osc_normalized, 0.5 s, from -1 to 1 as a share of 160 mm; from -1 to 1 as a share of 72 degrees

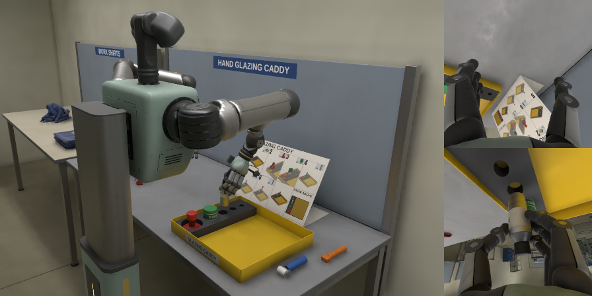R 421 70 150, -50 20 -84, -41 -91 2, 31, tips 0 -22 143, 23 20 146, 0 27 147, -23 15 145. L 488 349 239, 17 0 -98, 86 49 15, 126, tips 0 76 145, 23 -74 147, 0 -74 147, -23 -74 147. Base. Camera -500 -1022 772, 61 74 -30, 77 -63 1

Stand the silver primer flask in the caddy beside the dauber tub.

[-0.074, 0.061, -0.059, 0.024, 0.014, 0.055, 0.75, 0.000, 0.000, 0.000, 0.000, 0.000, 0.000, 0.000, 0.000, 0.000, 0.000, 0.000, 0.000, 0.000, -0.002, 0.001, 0.000, 0.000, 0.000, -1.00, 0.000, 0.000, 0.000, 0.000, 0.000, 0.000, 0.000, 0.000, 0.000, 0.000, 0.000, 0.000, 0.000, 0.000, 0.000]
